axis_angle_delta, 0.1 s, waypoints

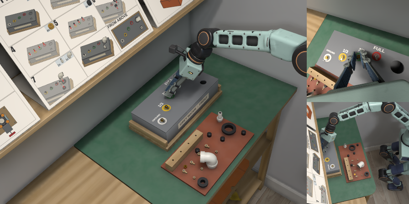R 706 244 922, 29 44 -85, 84 -54 1, 17. Base. Camera -160 704 1871, 64 -28 -71, -49 -87 -10

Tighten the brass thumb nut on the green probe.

position: 0.0 0.0 -0.2; rotation: 0.00 0.02 -1.00 24.5; gripper: 0.0
base: 0.0 0.0 0.0
